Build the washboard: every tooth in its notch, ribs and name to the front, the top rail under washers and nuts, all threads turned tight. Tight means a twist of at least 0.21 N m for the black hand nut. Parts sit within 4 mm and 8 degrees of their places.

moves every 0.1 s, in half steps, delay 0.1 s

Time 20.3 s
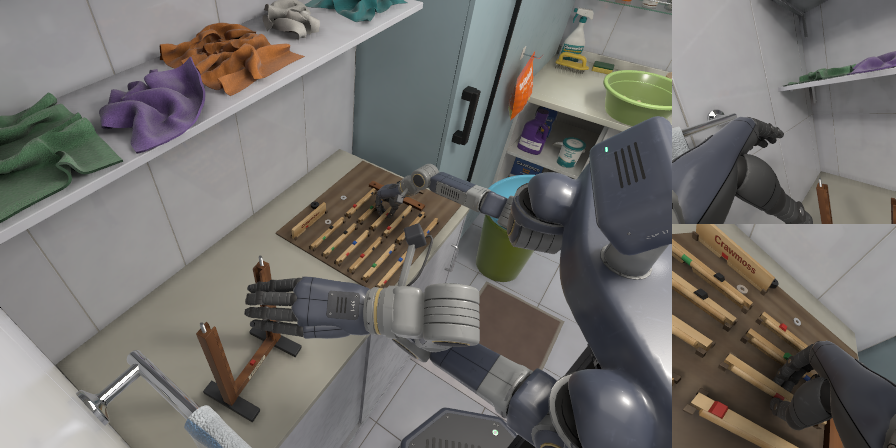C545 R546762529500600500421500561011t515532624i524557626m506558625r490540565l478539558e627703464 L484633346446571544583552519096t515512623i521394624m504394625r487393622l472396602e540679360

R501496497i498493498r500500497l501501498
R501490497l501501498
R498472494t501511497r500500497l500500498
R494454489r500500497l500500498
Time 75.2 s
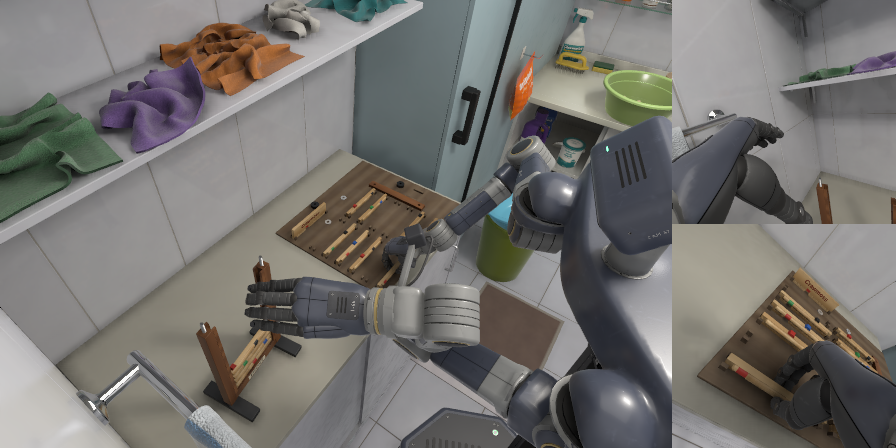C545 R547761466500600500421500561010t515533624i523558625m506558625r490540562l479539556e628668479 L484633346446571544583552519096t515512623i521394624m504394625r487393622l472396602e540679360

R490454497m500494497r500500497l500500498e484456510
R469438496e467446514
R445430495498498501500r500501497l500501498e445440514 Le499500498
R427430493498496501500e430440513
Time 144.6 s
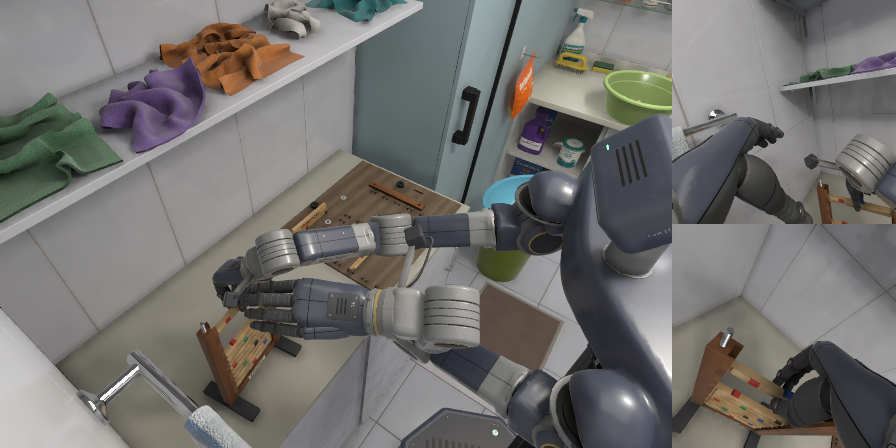C545 R448696386499600498413500550010t515532625i524557626m506557625r490543556l478542551e533673416 L484633345446571544583552519096t515512623i521394624m504394625r487393622l472396602e541679360

R503570501
R502552499
R504534499
R504520499
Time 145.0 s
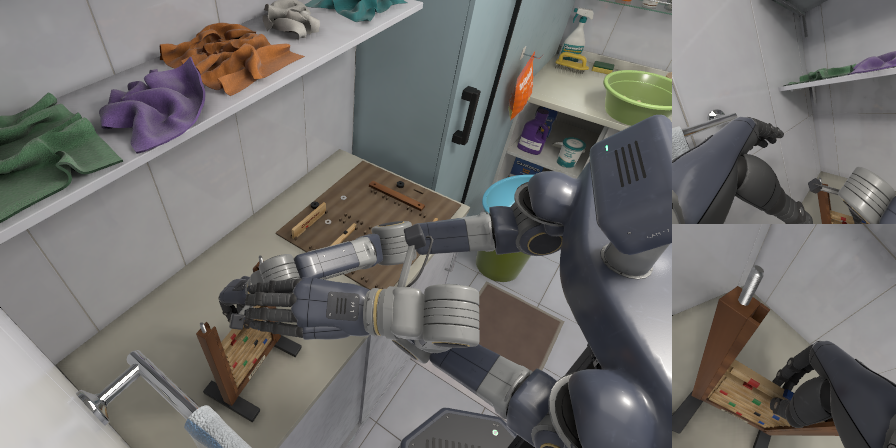C545 R448711386498600498413500550010t515532625i524556626m506557625r490543556l478542551e535681418 L484633345446571544583552519096t515512623i521394624m504394625r487393622l472396602e541679360

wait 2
Rt501511497i499493498m500496498
R502498499t500504499i500498499m500499499
R503496501t500499500i500501500m500501500
R503492501t500498500i499502500m500502500
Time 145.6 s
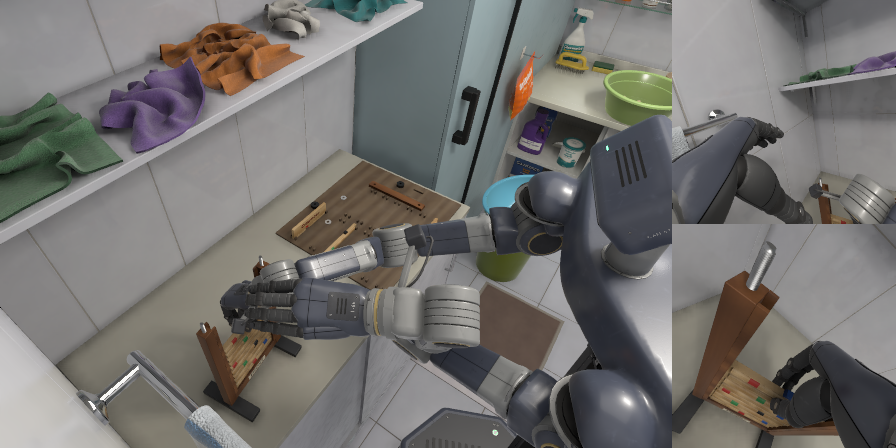C545 R448713386498600498413500550010t515532625i524557626m506558625r490543556l478542551e536682418 L484633345446571544583552519096t515512623i521394624m504394625r487393622l472396602e541679360

R502472499t500497500i499503500m500503500
R508454497t500496500i500504500m500504500
R524458489t500490499i500513499m500511500r500498504l501498503
R543474484i500514499m500512500r500499503l500499503
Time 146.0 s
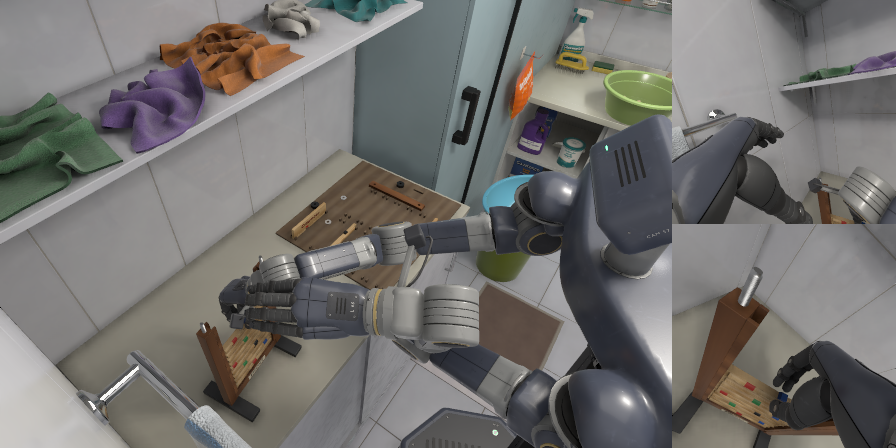C545 R449708386498600497413500550017t515528625i523560626m506561625r490543556l478542551e535680418 L484633345446571544583552519096t515512623i521394624m504394625r487393622l472396602e541679360

R566488478r500498507l501498506e511520517
R582498479i500504500r500500504l500499504e515528522
R580508503r500499503
R570520534499502498500r500500502l500500502
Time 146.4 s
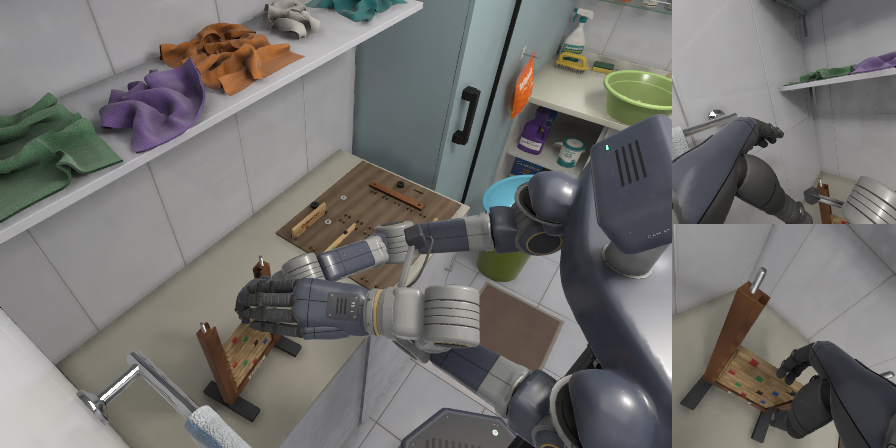C545 R459705382498600498413499549038t514520624i523573625m506572625r490541561l478540555e537684422 L484633345446571544583552519096t515512623i521394624m504394625r487393622l472396602e541679360

R559532563t501500500r500500502
R554540583501502497500r500500502l501500502
R550540590r500500502e560546565
R547538589502502499500e565542561
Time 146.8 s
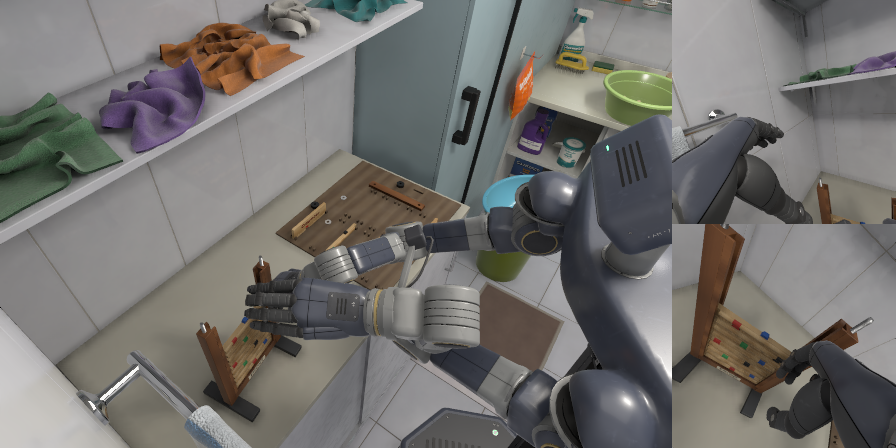C545 R475711394498600498414500551038t515520624i523573626m506573625r490541564l478540558e547696433 L484633345446571544583552519096t515512623i521394624m504394625r487393622l472396602e541679360

R546536590500504500500r500499501e570540553
R543534593
R536528598501502497500
R528524600501502497500
